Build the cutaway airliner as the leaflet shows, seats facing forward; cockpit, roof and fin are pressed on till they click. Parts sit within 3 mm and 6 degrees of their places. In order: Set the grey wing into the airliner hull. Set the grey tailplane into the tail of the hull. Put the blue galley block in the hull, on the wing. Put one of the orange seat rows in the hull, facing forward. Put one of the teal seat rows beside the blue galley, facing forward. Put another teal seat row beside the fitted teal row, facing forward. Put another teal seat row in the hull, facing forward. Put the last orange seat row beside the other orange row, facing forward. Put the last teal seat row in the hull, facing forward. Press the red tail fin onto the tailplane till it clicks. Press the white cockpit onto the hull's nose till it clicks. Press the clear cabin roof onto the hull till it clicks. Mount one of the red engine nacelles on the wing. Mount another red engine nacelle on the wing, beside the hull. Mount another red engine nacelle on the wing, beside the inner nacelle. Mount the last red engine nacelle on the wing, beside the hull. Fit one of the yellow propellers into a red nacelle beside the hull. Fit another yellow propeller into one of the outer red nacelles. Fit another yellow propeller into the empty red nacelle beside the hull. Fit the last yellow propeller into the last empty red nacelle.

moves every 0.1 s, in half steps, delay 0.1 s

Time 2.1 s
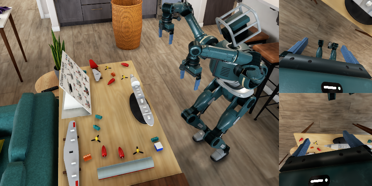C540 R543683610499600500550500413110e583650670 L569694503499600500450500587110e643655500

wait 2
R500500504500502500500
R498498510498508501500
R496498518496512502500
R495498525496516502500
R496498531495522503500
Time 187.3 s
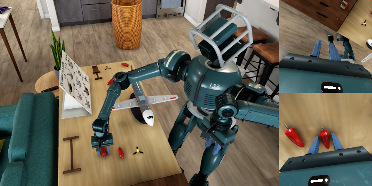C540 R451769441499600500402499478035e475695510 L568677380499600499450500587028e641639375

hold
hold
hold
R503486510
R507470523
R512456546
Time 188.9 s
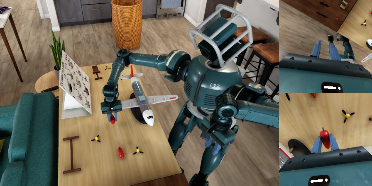C540 R462743482500600500403500476026e478682555 L568677380499600499450500587028e641639375

R526468595
R523482585
R518496571500498500500
R512510546
R506516521
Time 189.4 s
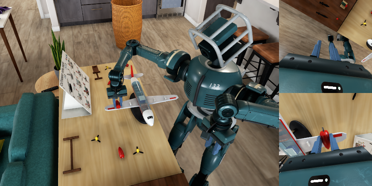C540 R468737504500600499403500474026e491676575 L568677380499600499450500587028e641639375

R501514506
R499508503
R499504503
hold
hold
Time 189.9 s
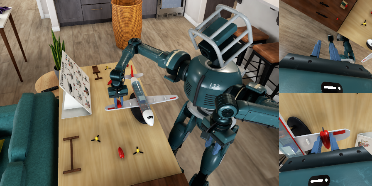C540 R469739507501600499403500474026e493676578 L568677380499600499450500587028e641639375

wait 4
R500502500
R500508500
R500510500501500502500
R500510500
hold
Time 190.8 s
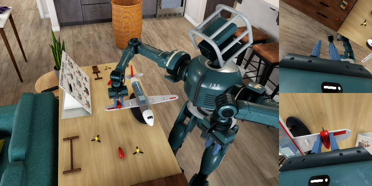C540 R469741507500600500403500474026e493676578 L568677380499600499450500587028e641639375

R500504500
R500506500
R500508500
R500506500
R500506500
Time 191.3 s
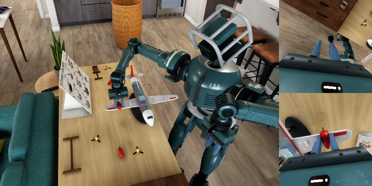C540 R469743507500600500403500474026e493676577 L568677380499600499450500587028e641639375

R500506500
R500506500
hold
hold
hold
R500500500500500500511
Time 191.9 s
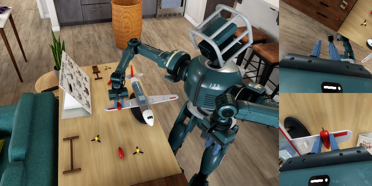C540 R469744507500600500403500474026e493676577 L568677380499600499450500587028e641639375

hold
hold
hold
R500482500
R500448500
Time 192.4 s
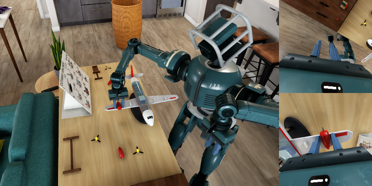C540 R469744507500600500403500474037e493676577 L568677380499600499450500587028e641639375

R502442486
R503470462
R505506435
R508526413500498500500
R510534401500498500504e440520412
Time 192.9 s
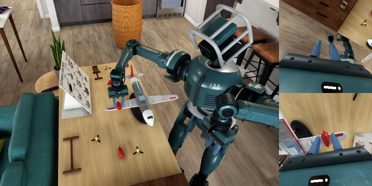C540 R469736500500600500403500474037e489677573 L568677380499600499450500587028e641639375

R509536399500498500500e446518406
R508536397e453518403
R510538401
R508538402500498500500
R509538399
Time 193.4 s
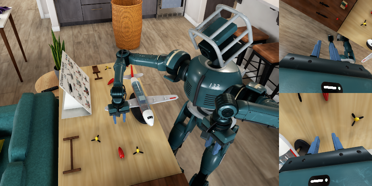C540 R472745474500600500404500473041e476683548 L568677380499600499450500587028e641639375

R510540401
R510540401498498501500
R508536409
R507532420
R505526439
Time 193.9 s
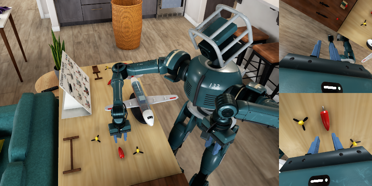C540 R475756449500600500404500471041e473690523 L568677379499600499450500587028e641639375

R504516460
R502508477
R501504488
R500502496
R499500498
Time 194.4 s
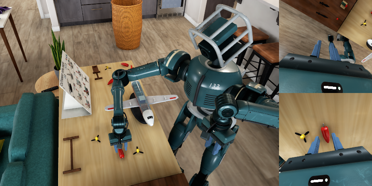C540 R476760439500600500404500471041e474693513 L568677380499600499450500587028e641639375

hold
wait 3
R500510500500498500500
R500522500
R501530502
R501530502
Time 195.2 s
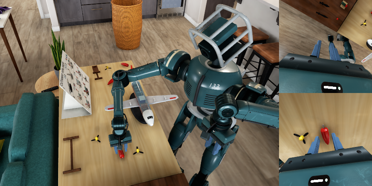C540 R475763438500600500405500470041e474693512 L568677380499600499450500587028e641639375

R500526500
R500522500
R500516500
R500510500
hold
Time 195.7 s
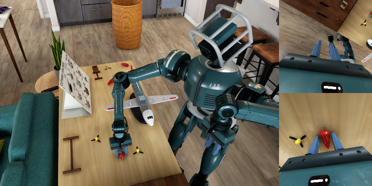C540 R475768439500600500405500470041e475696512 L568677380499600499450500587028e641639375

R500502500
R500500500500500500474
hold
hold
hold
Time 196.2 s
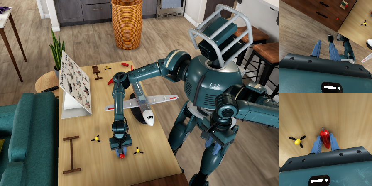C540 R475769439500600500405500470027e475696512 L568677380499600499450500587028e641639375

hold
hold
R507482501
R517462503500496500500
R531438504500494500500
R541424506502492499500
